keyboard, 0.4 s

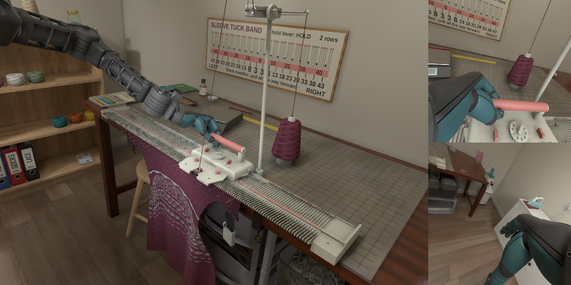R -280 216 -116, 0 100 0, 100 0 -6, 96, tips 15 -12 123, 21 106 124, 4 106 125, -13 107 122. L 31 385 803, 60 65 -46, -62 1 -79, 0, tips 13 -44 122, 18 -56 124, 4 -53 125, -13 -66 121. Base. Camera 1224, 2 43 90, 100 -6 0

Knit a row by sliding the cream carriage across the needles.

L> a69 f1 w71 thumb -1 -2 -2 ring 1 -2 1
